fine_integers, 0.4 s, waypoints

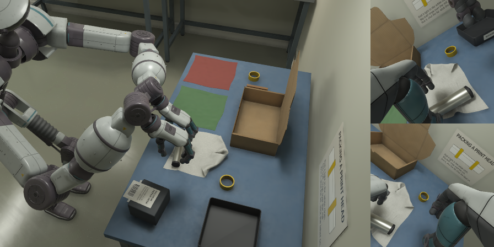R 859 -171 1042, -6 -2 -100, 99 11 -6, 50, tips 21 23 153, 30 93 154, 5 93 155. L 823 -3 934, 0 -1 -100, -99 -14 0, 62, tips 21 -17 153, 30 -99 155, 6 -99 155. Base. Camera 1096 -807 1939, -20 65 -74, 96 29 0
85868,-17109,104217,-20739,-23223,822,5008,2122,2277,15325,2989,9332,15448,545,9317,15479,82316,-265,93427,23640,-20584,102,6167,2149,-1701,15319,2955,-9920,15454,597,-9897,15471,0,0,0

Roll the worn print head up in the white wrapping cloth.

85884,-17123,104217,-20743,-23224,822,5003,2156,2255,15373,2986,9337,15445,543,9262,15484,82339,-243,87839,23639,-20586,108,6208,2124,-1615,15335,2953,-9941,15456,596,-9902,15476,10,8,-1
